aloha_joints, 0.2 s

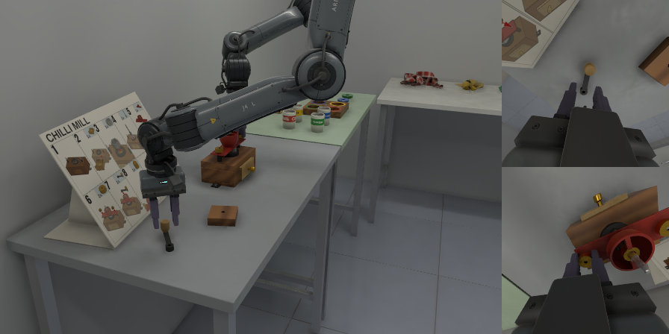R joints 42 13 -75 64 -66 -41 -42, 419 -54 113, 0 0 -100, 22 97 0, 24. L joints -2 9 26 72 -30 -72 -44, 364 436 62, 0 0 -100, -74 -68 0, 34. Torso joints 742. Base. Camera -202 1199 581, 38 -84 -38, -91 -42 0
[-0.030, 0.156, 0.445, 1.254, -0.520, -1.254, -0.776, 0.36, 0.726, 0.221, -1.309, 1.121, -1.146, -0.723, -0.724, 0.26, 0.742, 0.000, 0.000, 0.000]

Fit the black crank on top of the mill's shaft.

[-0.030, 0.156, 0.446, 1.255, -0.521, -1.254, -0.776, 0.36, 0.691, 0.216, -1.247, 1.119, -1.154, -0.770, -0.554, 0.00, 0.742, 0.000, 0.000, 0.000]
